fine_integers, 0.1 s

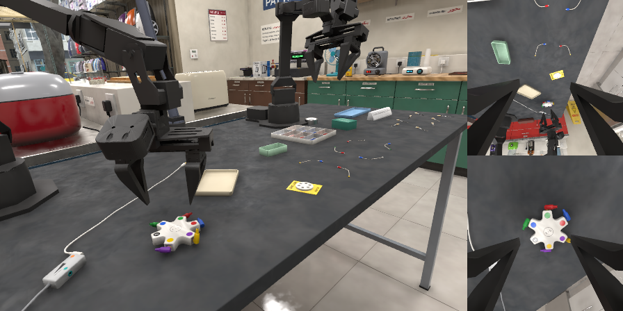R 442 -264 67, -1 0 -100, 72 70 -1, 66. L 420 194 211, 6 -43 -90, 99 -7 10, 66. Camera 796 -422 255, -73 60 -32, 65 76 -6
44214,-26424,6724,-12167,-28884,89,6600,42010,19422,21101,20361,18505,-3494,6600

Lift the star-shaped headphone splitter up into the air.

44323,-26366,6285,-12159,-28889,87,6600,42015,19413,21115,20360,18511,-3490,6600
